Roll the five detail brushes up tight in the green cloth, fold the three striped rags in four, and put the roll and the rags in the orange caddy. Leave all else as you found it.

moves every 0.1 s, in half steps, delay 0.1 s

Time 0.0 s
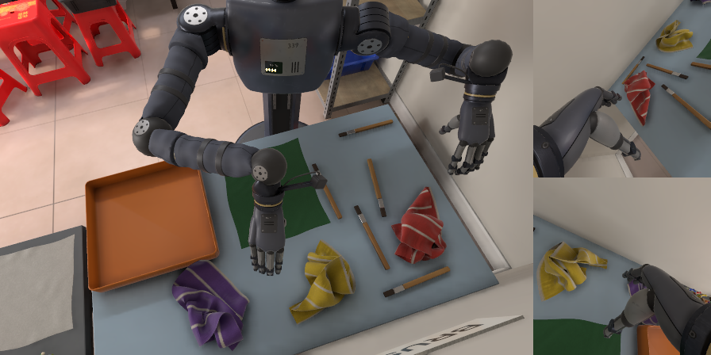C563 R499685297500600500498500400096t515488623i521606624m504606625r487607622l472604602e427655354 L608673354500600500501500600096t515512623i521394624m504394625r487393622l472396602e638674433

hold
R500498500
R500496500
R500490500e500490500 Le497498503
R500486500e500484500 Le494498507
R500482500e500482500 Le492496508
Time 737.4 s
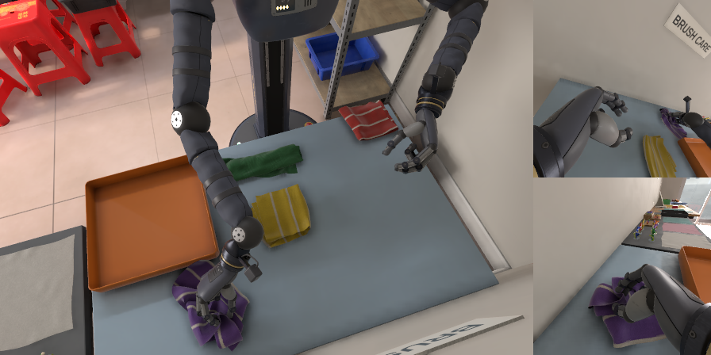C563 R466704259513579440407489465018t515529624i524562626m506563625r490540566l478539559e447657367 L570665344420543458454501589030t515476624i524431625m506430625r490460566l478461559e634647457

Rt500505500i500494500m500495500
Rt500505500i500494500m500495500
Rt500505500i500494500m500495500
Rt500505500i499494500m500495500
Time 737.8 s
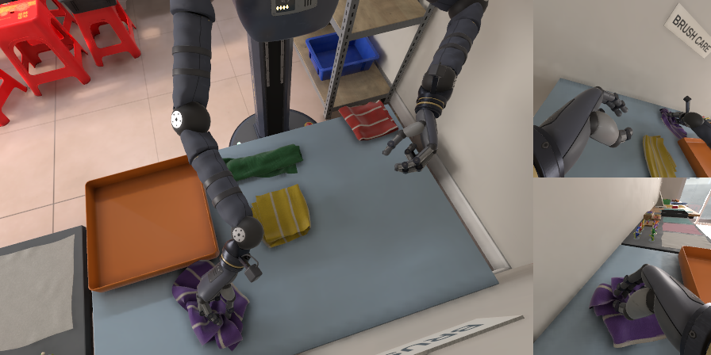C563 R467704259513579440407489465007t515534625i524555626m506557625r490540566l478539559e447657367 L570665344420543458454501589030t515476624i524431625m506430625r490460566l478461559e634647457

Rt500505500i499493499m500495500
Rt500506500m500494500
Rt500507499m500494499
Rt500509499m500494499
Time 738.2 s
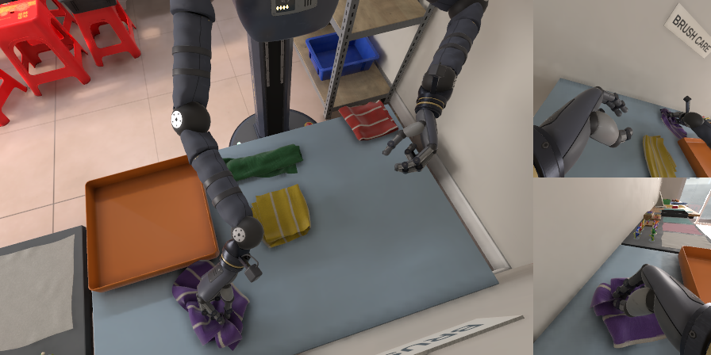C563 R467704259513579440407489465000t515536626i524550626m507552626r490540566l478539559e447657367 L570665344420543458454500589030t515476624i524431625m506430625r490460566l478461559e634647457

Rt501508498m499496498
Rt501514496i498495498m499494497r500500498l501501499
Rt502519493i497492497m498491495r500500497l501501497
Rt502520493i497491497m499490495
R498500500r500500497l501500497
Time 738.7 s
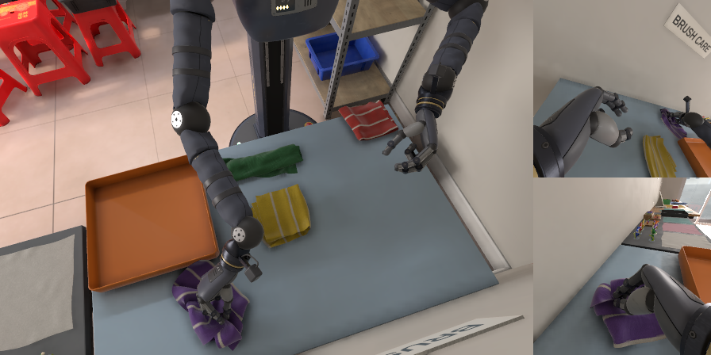C563 R467704259513579440407489465000t515538626i524550626m506551627r490540564l479539558e447657367 L570665344420543458454500589030t515476624i524431625m506430625r490460566l478461559e634647457

R497500497r500500497l501500498
R495500497l500500498
Rr500500497l500500498
R496500499l500500498
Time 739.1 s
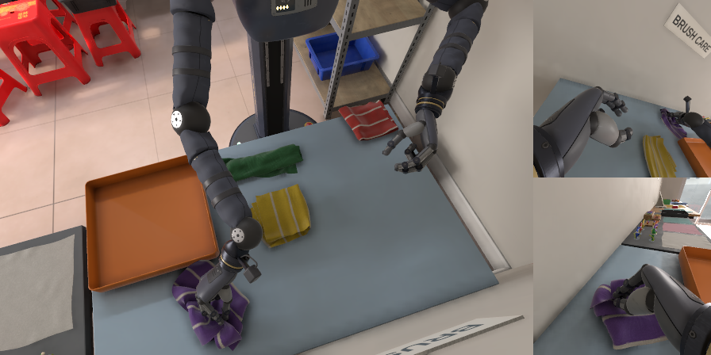C563 R466704259514579440407490465000t515538626i524550626m507551627r490540561l479540555e447657367 L570665344420543458454500589030t515476624i524431625m506430625r490460566l478461559e634647457

R494500499r500501497l500501498
R495500497l500501498
R497500497
R498500500r500501499l500501499
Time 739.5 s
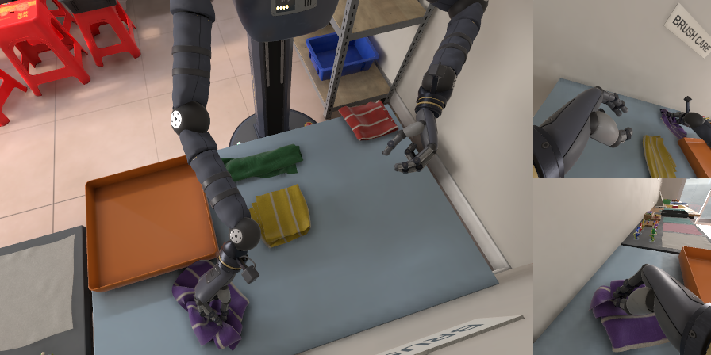C563 R465704258513579440407489465000t515538626i524550626m507551627r490541558l479540553e447657367 L570665344420543458454501589030t515476624i524431625m506430625r490460566l478461559e634647457

R496500499l500501499
hold
Rr499501499
R498500500
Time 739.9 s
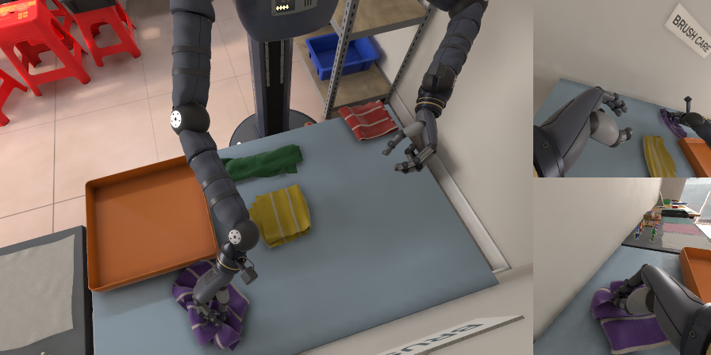C563 R464704258513579440407489465000t515538626i524550626m507551627r490541557l478542551e447656367 L570665344420543458454500589030t515476624i524431625m506430625r490460566l478461559e634647457

Rr499501499
Rr500501499
hold
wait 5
R500492500499500498500e488496497
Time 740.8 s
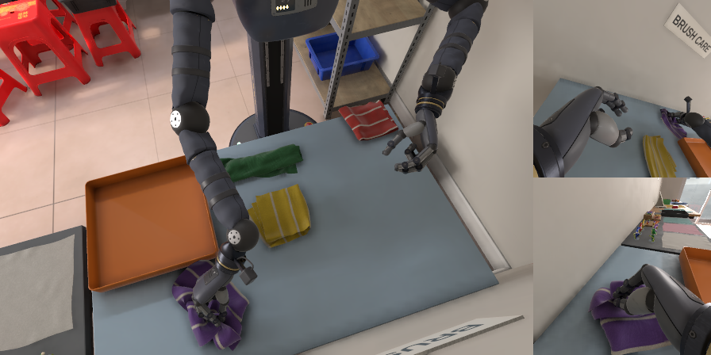C563 R464704258513579440407489465000t515538626i524550626m507551627r490543556l478542551e446656367 L570665344420543458454500589030t515476624i524431625m506430625r490460566l478461559e634647457

R500482500499498498500
R500470502499496496500
R499458504499496494500
R501444506500496492500
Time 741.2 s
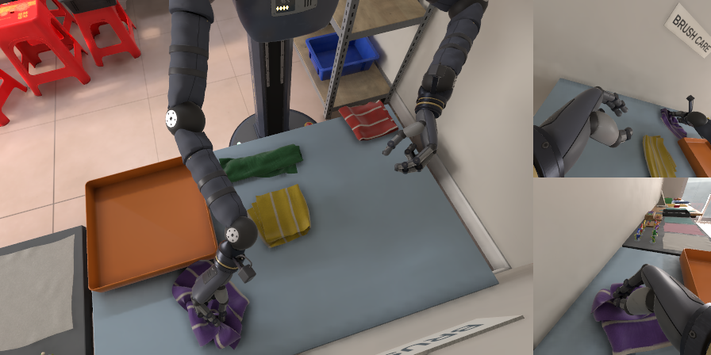C563 R464701258516578439407491464000t515538626i524550626m507551627r490543556l478542551e443656367 L570665344420543458454500589030t515476624i524431625m506430625r490460566l478461559e634647457

R501432506498494491500
R501426506496492491500
R503424507498490491500
R504424507498488491500e464480498
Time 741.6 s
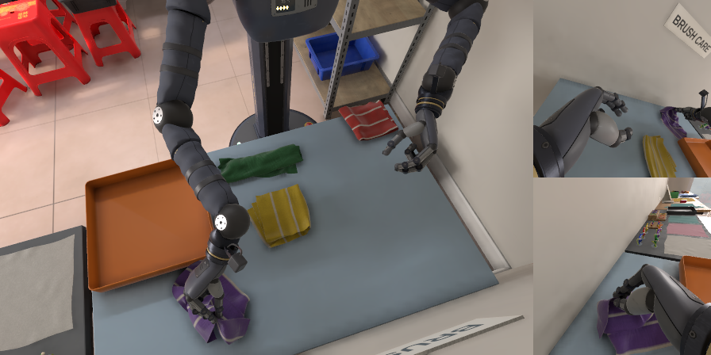C563 R465687259523576439408496460000t515538626i524550626m507551627r490543556l478542551e435655368 L570665344420542458454500589030t515476624i524431625m506430625r490460566l478461559e634647457

R506424508497486493500e464478498
R510424510497484493500e469480499
R512424511495484495500e473482500
R514424511495482497500e476480498
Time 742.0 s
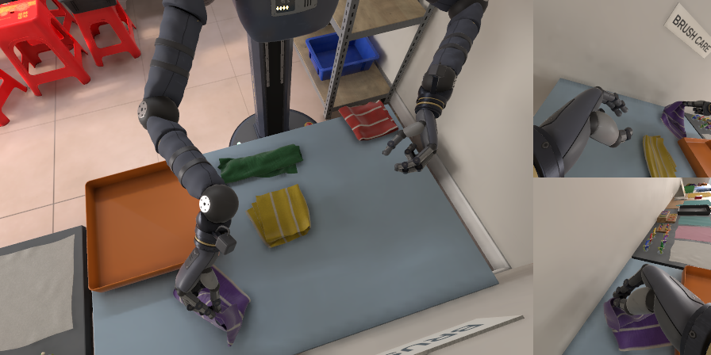C563 R467670261533573441413500451000t515538626i524550626m507551627r490543556l478542551e428651368 L570665344420543458454500589030t515476624i524431625m506430625r490460566l478461559e634647457

R514426511497482497500e476478497
R515426514497482497500
R515426514497482497500
R516426512497480497500
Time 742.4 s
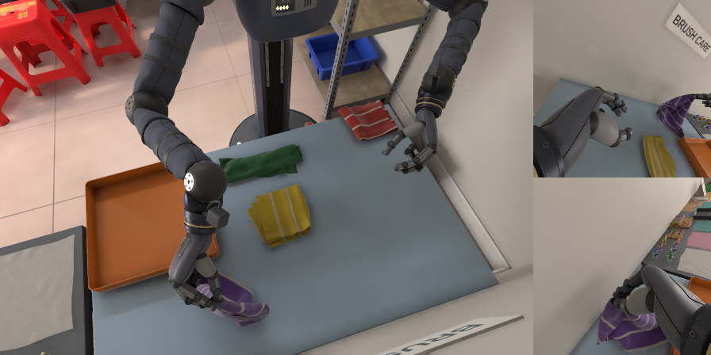C563 R470654264543570443420500440000t515538626i524550626m507551627r490543556l478542551e423646367 L570665344420543458454500589030t515476624i524431625m506430625r490460566l478461559e634647457

R516428512497480497500
R523436518497480495500
R528442521497480497500e489478495
R537454527499478498500
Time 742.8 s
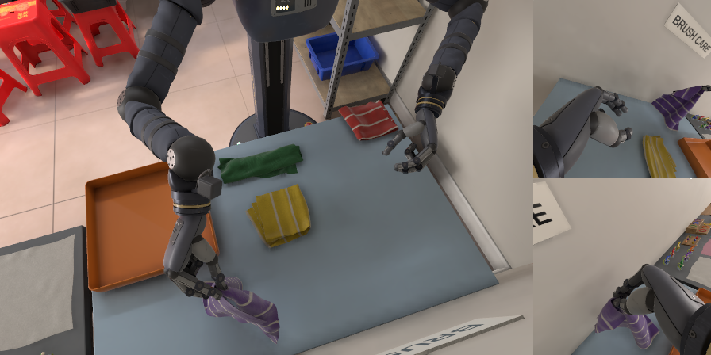C563 R475638267552568449430501429000t515538626i524550626m507551627r490543556l478542551e421642366 L570665344420543458454501589030t515476624i524431625m506430625r490460566l478461559e634647457

R544460533499476498500
R551472536498476500500
R557478540500474500500
R560480543500474500500
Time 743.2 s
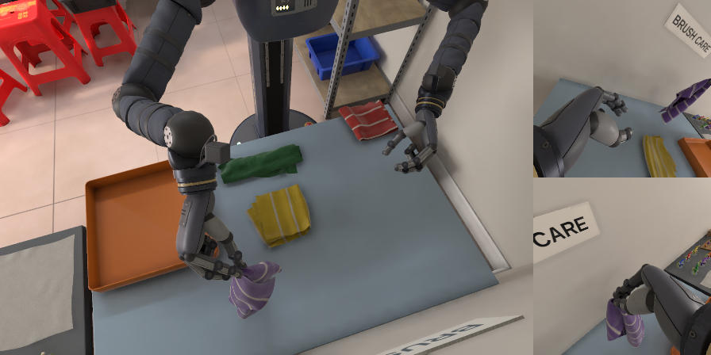C563 R484630274561567457443500418000t515538626i524550626m507551627r490543556l478542551e420639365 L570665344420543458454501589030t515476624i524431625m506430625r490460566l478461559e634647457

R560480543500474500500
R558480540500474500500
R558480540500474500500e512494493
R560482543500474500500e514492491
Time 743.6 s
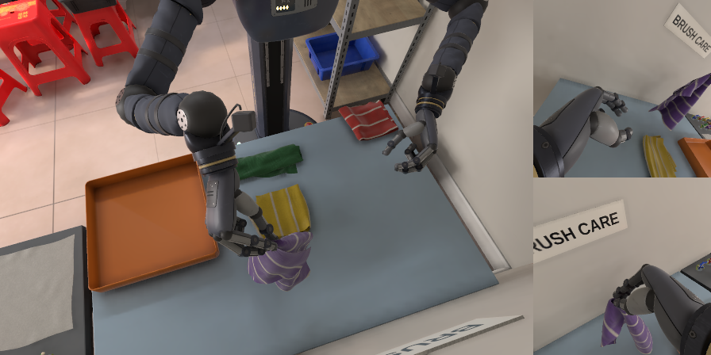C563 R498625284568567470460500409000t515538626i524550626m507551627r490543556l478542551e423639364 L570665344420543458454500589030t515476624i524431625m506430625r490460566l478461559e634647457

R560484545500474500500e516494491
R555486546498476500500e516498493
R552488551498478501500e513500495
R551494555495478503500e511502496
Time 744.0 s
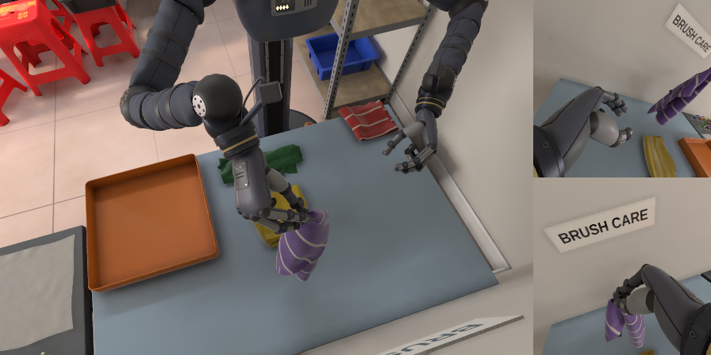C563 R511622294572567483478499403000t515538626i524550626m507551627r490543556l478542551e426638362 L570665344420543458454500589030t515476624i524431625m506430625r490460566l478461559e634647457

R548496558493478504500
R545500562493480504500
R543502563493482504500
R543502563493480504500
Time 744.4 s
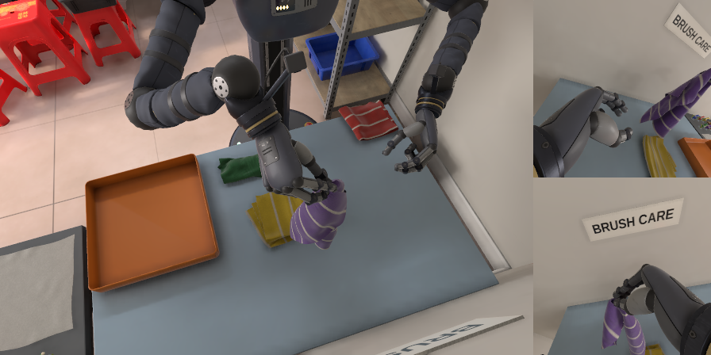C563 R521621307572569491493494400000t515538626i524550626m507551627r490543556l478542551e428638361 L570665344420543458454500589030t515476624i524431625m506430625r490460566l478461559e634647457

R543502561492480506500
R540502558493482504500
R537500554493484504500
R529502544493486503500
